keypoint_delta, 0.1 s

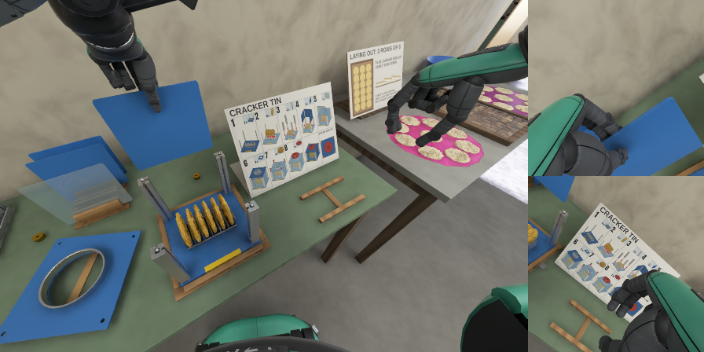R 249 184 271, -1 100 0, -58 -1 81, 31, tips 15 24 124, 23 70 125, 7 70 125, -10 40 66, -22 39 59. L -210 179 352, -3 100 7, 50 8 -86, 0, tips 15 -40 124, 24 -52 125, 5 -53 125, -10 -42 57, -21 -39 54. Base. Head -7 42. Camera 544, 1 74 67, 100 -1 0

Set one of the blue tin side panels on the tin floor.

R499499500t500500500r500500500l500500499 L504515500502500500502500500t502480492i497510495m500509495r500501500l501500500 B500500500 E500499
